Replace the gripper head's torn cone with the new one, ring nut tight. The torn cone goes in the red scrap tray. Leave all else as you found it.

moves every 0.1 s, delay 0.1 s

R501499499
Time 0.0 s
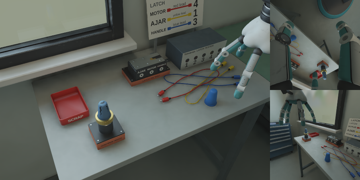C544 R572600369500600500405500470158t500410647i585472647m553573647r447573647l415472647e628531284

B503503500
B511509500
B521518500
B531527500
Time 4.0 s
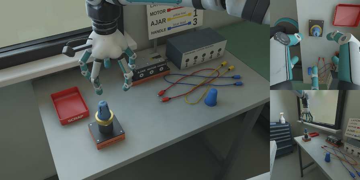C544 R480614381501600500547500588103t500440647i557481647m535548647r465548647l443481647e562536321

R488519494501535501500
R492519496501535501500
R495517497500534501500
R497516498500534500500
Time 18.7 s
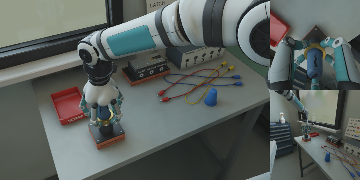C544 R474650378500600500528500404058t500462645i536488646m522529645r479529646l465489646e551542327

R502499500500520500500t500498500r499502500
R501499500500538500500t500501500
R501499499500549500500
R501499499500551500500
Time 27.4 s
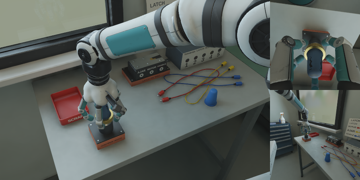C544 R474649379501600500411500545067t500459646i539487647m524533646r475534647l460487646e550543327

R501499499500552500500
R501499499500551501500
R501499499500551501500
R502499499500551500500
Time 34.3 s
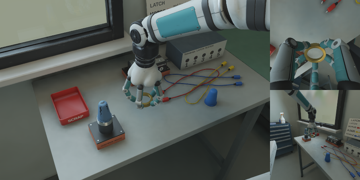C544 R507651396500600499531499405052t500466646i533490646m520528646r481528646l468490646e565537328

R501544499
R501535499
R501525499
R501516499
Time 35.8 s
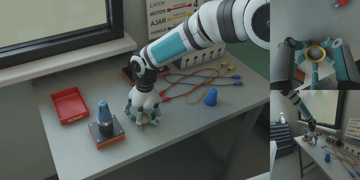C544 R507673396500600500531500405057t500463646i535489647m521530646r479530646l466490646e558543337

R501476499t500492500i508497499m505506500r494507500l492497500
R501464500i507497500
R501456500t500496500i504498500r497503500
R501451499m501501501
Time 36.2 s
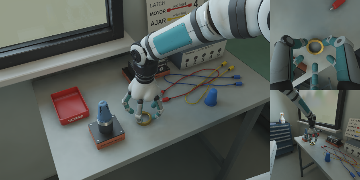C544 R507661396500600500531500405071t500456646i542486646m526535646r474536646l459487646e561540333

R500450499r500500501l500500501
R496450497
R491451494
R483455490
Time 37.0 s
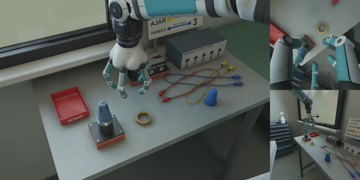C544 R492626388500600500531500405072t500456646i542486646m526536647r474536647l458487647e566535322

R459500477
R468508481
R479514487
R490510494
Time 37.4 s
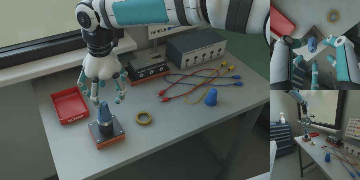C544 R476628380501600500531500405072t500456646i542486646m526536647r474536647l458487647e558538323

hold
hold
hold
R502513499t500501501i499500501m498498500r501498500l503500500
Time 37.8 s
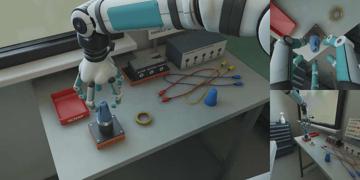C544 R474630379500600500531500405072t500456646i542486646m526536647r474536647l458487647e556539324

R501526499t500504501i496502501m496495500r503495500l506502500
R501529499t500508500i492503500m495493500r505493500l509503500
R502523499t500510500i490503500m494491500r507491500l510503500
R502513499t500511500i489503500m493491500r507491500l511503500
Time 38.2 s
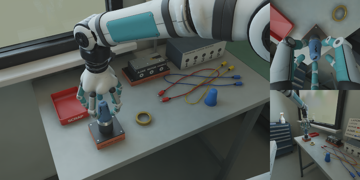C544 R474640379500600500531500405060t500462647i537488647m522530647r477531647l465489647e553541325

R502505500t500511500i489504500m493491500r507490500l511503500
Rt500511500i489504500m493490500r507490500l511504500
Rt500511499i489504499m493490499r507490499
Rt500506499i494502499m496495499r504495499l506502499
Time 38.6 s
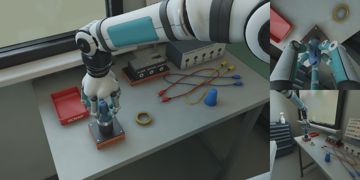C544 R474643379500600500531500405033t500475647i525492647m514520647r486520647l477492648e553541326

R501499499t500501499i498500499l503501498
Rt500507496i491503495m493491494r507491494l511504494
Rt500513494i483505491m489484490r511485490l518506490
R501497499t500517492i478507488m485481487r514481487l523508487
R501488500i479507488
R499479501m486481487r513481487
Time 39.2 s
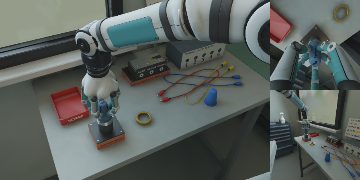C544 R474643379500600500531500405029t500477647i522493646m513518647r487518647l479493647e553541326

R489477509
R478480518
R468488525
R464495528
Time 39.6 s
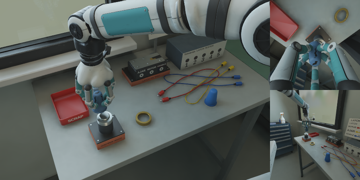C544 R469634383500600500531500405029t500477647i522493646m513518647r487518647l479493647e550543328

R463499529
R463501529
R464507528
R468516526501500502500
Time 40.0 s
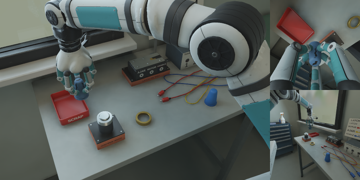C544 R453633396501600499531499405029t500477647i522493646m513518647r487518647l479493647e536557338

R475528520
R482535514
R489534509
R495527504500500500500
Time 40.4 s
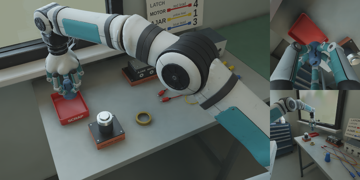C544 R441645405500600500531500405029t500477647i522493646m513518647r487518647l479493647e525576346

R499515501
hold
hold
hold
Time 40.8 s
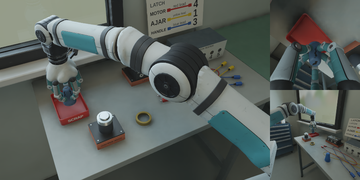C544 R439653406500600499531499405029t500477647i522493646m513518647r487518647l479493647e523581348

R502509499
R502520499
R501525499
R501522500i480507489m485481487r512480487l522506488
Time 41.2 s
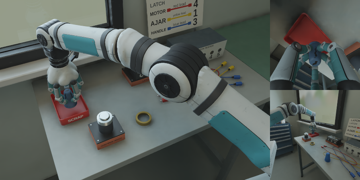C544 R439658406500600499531499405029t500477647i522493646m513518647r487518647l479493647e522582348

R502517499
R502511499
R501505499
hold
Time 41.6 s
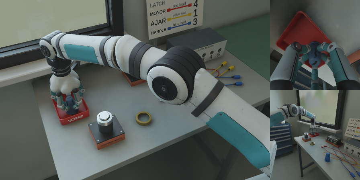C544 R439666406500600499531500405029t500477647i521493646m513518647r486517647l479492647e522584349

hold
Rt500508496i490504495m493490494r507490494l512504494
R501499499t500499500i499500500m500499500r500499500l501500500
Ri501500500m500501500r500501500l499500500
R501498499
Rt500500499i500500499m500500499r500500499l499500499
R502496499t500499499i501500499m500500499r499500499
R502486499t500495500i504498500m503504500r497504500l495498500
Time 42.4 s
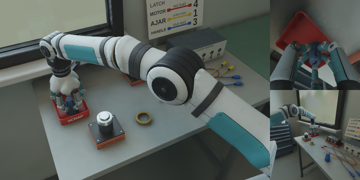C544 R439666406500600500531500405033t500475647i524493647m514520647r486519647l477492647e521584349

R503473499t500491500i508497500m506508499r494508499l492497499
R507463500t500490501i510496501m507509500r494509500l490497500
R515459501t500490500i511496500m507509500r494509500l490497500
R531469502t500490500i511496500m506509500r494509500l490497500
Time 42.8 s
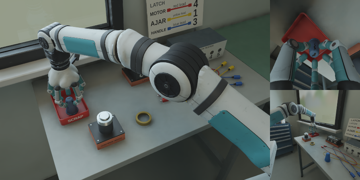C544 R440656406500600500531500405049t500467647i530490647m519526647r481525646l470490646e523580348

R545482503500501500500t500491500i509497500m506508500r495508500l491497500
R552492504500504500500m504505500
R554496505500506500500t500498500r498503500
R554499504500507499500
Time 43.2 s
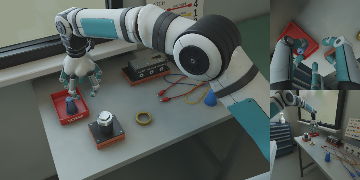C544 R457647408499600500529500404071t500456647i541486647m525535647r475535647l459486647e535563345

R555499504500507499500l499500500
R555499504500507500500
R555498504500507500500
R555498504500507499500
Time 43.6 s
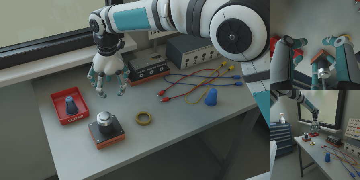C544 R480647410499600500519500402073t500456647i542486647m526536647r474536647l458486647e549550341

R555499505500507499500
R554499505500507499500
R554499504500507500500
R555499504500507500500
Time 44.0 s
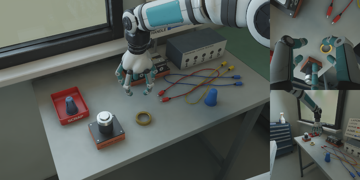C544 R503647412499600500508500400073t500456647i542486647m526536647r474536647l458486647e561543338

R555499505500508499500
R554499505500507499500
R554499504500507499500
R555499504500507500500
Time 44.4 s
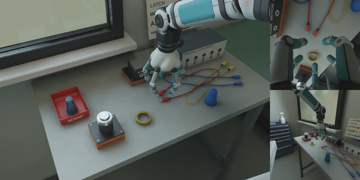C544 R527647414499600500497500400073t500456647i542486647m526536647r474536647l458486647e571538334

R555498505500507500500
R555499505500507499500
R554500504500506499500
R554501504500504499500
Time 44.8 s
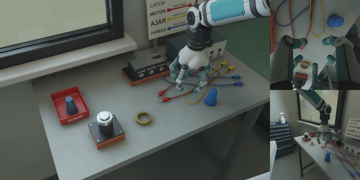C544 R550647416499600500486500401073t500456647i542486647m526536647r474536647l458486647e579536331

R552503504
R541512503
R527519502
R513514500
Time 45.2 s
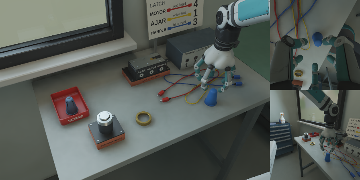C544 R571650418499600500483500402073t500456647i542486647m526536647r474536647l458486647e584535331

hold
R501499499
hold
hold
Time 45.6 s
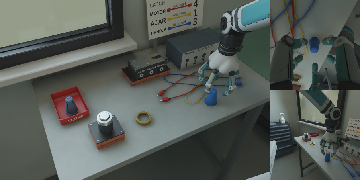C544 R575654418500600500483500402073t500456647i542486647m526536647r474536647l458486647e585536333

hold
R500500499
hold
R500500499
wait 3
R500513499t500504500i497501500m498497500r502497500l503501500
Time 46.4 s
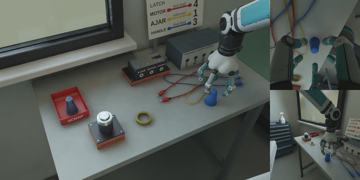C544 R574654418500600500483500402073t500456647i542486647m526536647r474536647l458486647e585536333

R499526499t500507500i493502500m496494500r504495500l506502500
R499529499t500510500i491503500m494492500r506492500l509503500
R500523499t500511500i489504500m493491500r506491500l511504500
R500514499t500511500i489504500m493491500r507490500l511504500
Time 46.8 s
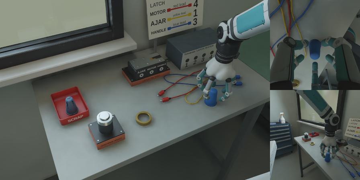C544 R574663418500600500483500402061t500462647i537488647m523531647r477532647l463488647e584538338

R501506499t500511500i489504500m493490500r507490500l512504500
Rt500511500i489504500m493490500r507490500l511504500
R501499499t500506500m496495500r507491500l511504500
Rt500501499i494502499r502498499l506502499
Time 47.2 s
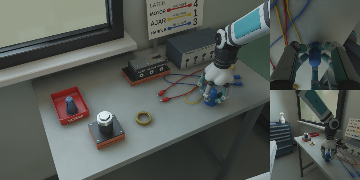C544 R574667418500600500483500402033t500476647i524492647m515520647r485520647l476492647e583539340

Rt500505497i494502497m496494497r504495497l506502497
Rt500512494i487504492m491487492r508488492l513504492
Rt500516492i480506488m486481487r513482488l520507488
R501497499t500517492i478507487m485480486r514481487l522507487
R501488499m486481487r513481487
